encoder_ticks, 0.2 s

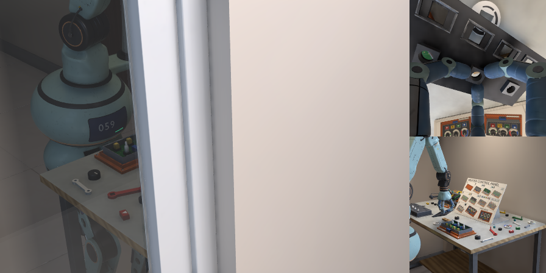R joints -18 15 129 -6 27 -20, 330 116 82, 1 1 -100, 74 68 1, 22, tips 0 -19 132, 16 9 132, -18 10 132. Torso joints 251. Base. Camera 1764 -1060 905, -68 58 -44, 66 75 -4
1842,2216,3517,1983,2356,1823,22,0,-19,132,16,9,132,-18,10,132,251,0,0,2048

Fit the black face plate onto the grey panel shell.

1924,2188,3547,2007,2355,1562,7,0,-17,131,10,7,128,-13,8,129,251,0,0,2048
